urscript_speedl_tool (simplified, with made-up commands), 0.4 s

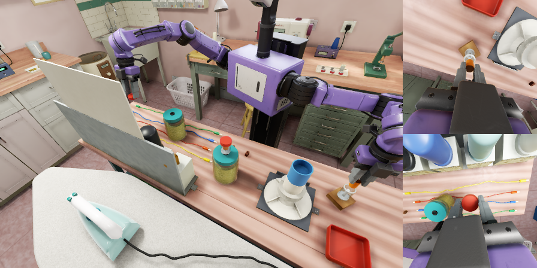R -344 410 710, -10 97 -20, -89 0 45, 40. L 443 525 306, -1 100 0, -94 -1 35, 20. Camera 1508, -5 69 72, 100 8 0

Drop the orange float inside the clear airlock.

right: speedl(in_tool([0.000, 0.000, 0.000, 0.00, 0.00, 0.00]), a=5)
right: rq_move(174)
left: speedl(in_tool([0.001, -0.003, 0.027, 0.00, 0.00, 0.00]), a=5)
left: rq_move(206)
